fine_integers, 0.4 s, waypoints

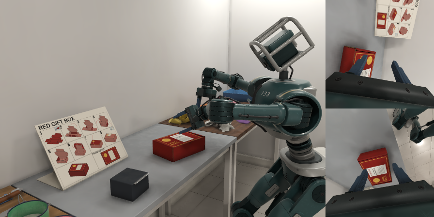R 362 -274 1001, 18 16 -97, -69 72 -1, 70. L 499 -55 982, 81 -35 -48, 35 -37 86, 70. Base. Camera 496 1315 1390, 6 -97 -23, -100 -5 -2
36190,-27390,100072,-10828,26996,1269,6999,49920,-5497,98191,19333,10035,8244,6970,0,0,0

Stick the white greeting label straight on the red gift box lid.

done
